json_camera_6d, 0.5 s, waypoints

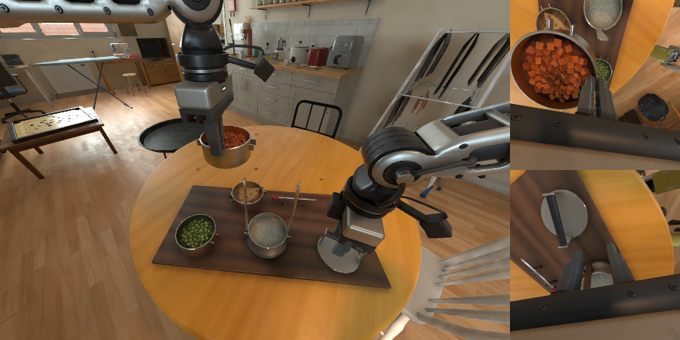R 173 144 348, -1 77 64, -38 59 -71, 34. L -72 -42 327, 0 78 63, -16 62 -77, 4. Base. Camera 496, 0 -77 -63
{"right": {"position": [0.173, 0.144, 0.348], "rotation": [0.923, 0.251, -0.291, -0.384, 0.590, -0.710], "gripper": 0.034}, "left": {"position": [-0.072, -0.042, 0.327], "rotation": [0.987, 0.103, -0.124, -0.161, 0.621, -0.767], "gripper": 0.004}, "base": [0.000, 0.000, 0.000]}

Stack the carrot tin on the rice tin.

{"right": {"position": [0.231, 0.151, 0.413], "rotation": [0.864, 0.321, -0.389, -0.504, 0.546, -0.669], "gripper": 0.038}, "left": {"position": [0.016, -0.012, 0.273], "rotation": [0.993, 0.072, -0.094, -0.118, 0.631, -0.767], "gripper": 0.000}, "base": [0.000, 0.000, 0.000]}
